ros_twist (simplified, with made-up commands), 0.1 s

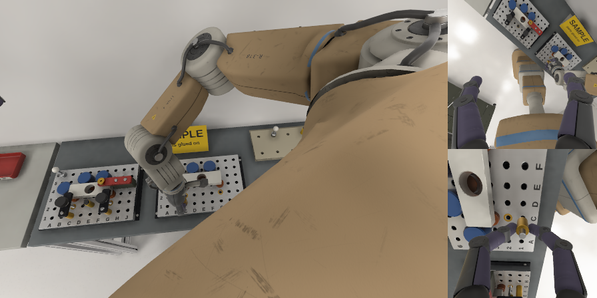R 277 -107 73, 0 0 -100, -73 68 0, 15, tips 0 -16 146, 0 16 146. L 402 77 527, 0 0 -100, 0 -100 0, 126, tips 0 75 146, 0 -74 147. Base. Head -49 60. Camera 60 -51 722, 33 -37 -87, -75 -66 0

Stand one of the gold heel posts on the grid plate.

right_twist: {linear: {x: -0.004, y: -0.002, z: -0.027}, angular: {x: 0.00, y: 0.00, z: 0.00}}
right_gripper: {position: 0.000}
right_thumb: {thumb_x: 0.000, thumb_y: 0.000, thumb_z: 0.000}
right_index: {index_x: 0.000, index_y: 0.000, index_z: 0.000}
left_twist: {linear: {x: 0.000, y: 0.000, z: 0.000}, angular: {x: 0.00, y: 0.00, z: 0.00}}
left_gripper: {position: 0.126}
left_thumb: {thumb_x: 0.000, thumb_y: 0.000, thumb_z: 0.000}
left_index: {index_x: 0.000, index_y: 0.000, index_z: 0.000}
cmd_vel: {linear: {x: 0.000, y: 0.000}, angular: {z: 0.00}}
head: {pan: 0.00, tilt: 0.00}
